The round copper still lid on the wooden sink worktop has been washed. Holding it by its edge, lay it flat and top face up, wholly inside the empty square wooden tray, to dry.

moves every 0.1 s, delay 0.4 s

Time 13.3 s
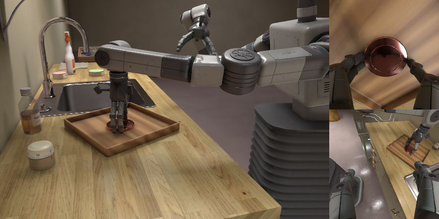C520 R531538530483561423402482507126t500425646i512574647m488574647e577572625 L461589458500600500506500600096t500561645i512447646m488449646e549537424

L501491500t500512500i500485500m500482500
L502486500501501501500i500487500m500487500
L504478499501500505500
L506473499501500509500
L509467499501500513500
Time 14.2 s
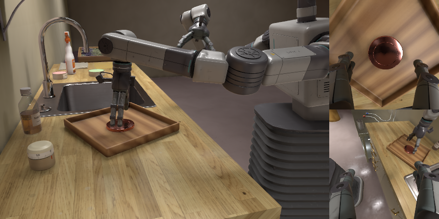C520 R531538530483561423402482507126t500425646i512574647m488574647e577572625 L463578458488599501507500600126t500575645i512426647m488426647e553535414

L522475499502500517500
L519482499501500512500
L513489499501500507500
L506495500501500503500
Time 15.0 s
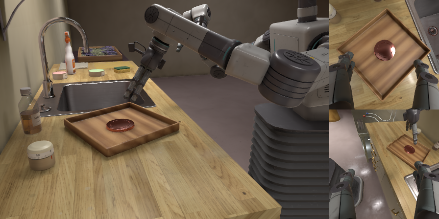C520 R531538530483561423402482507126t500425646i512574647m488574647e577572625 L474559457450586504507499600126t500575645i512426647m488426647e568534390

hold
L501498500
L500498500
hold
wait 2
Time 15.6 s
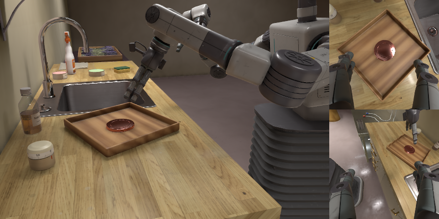C520 R531538530483561423402482507126t500425646i512574647m488574647e577572625 L474559457450587504507499600126t500575645i512426647m488426647e567534390

hold
hold
hold
hold
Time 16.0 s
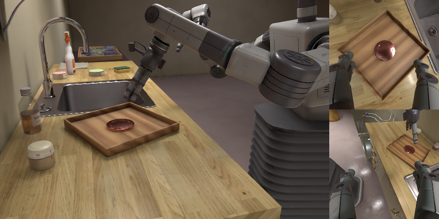C520 R531538530483561423402482507126t500425646i512574647m488574647e577572625 L474559457450587504507499600126t500575645i512426647m488426647e567534390

hold
hold
hold
hold
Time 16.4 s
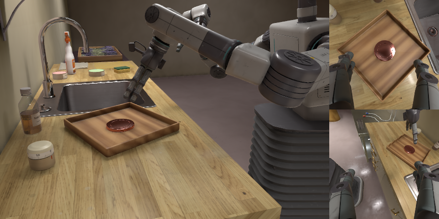C520 R531538530483561423402482507126t500425646i512574647m488574647e577572625 L474559457450587504507499600126t500575645i512426647m488426647e567534390

hold
hold
hold
hold
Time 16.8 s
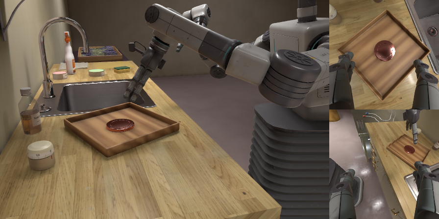C520 R531538530483561423402482507126t500425646i512574647m488574647e577572625 L474559457450587504507499600126t500575645i512426647m488426647e567534390

done
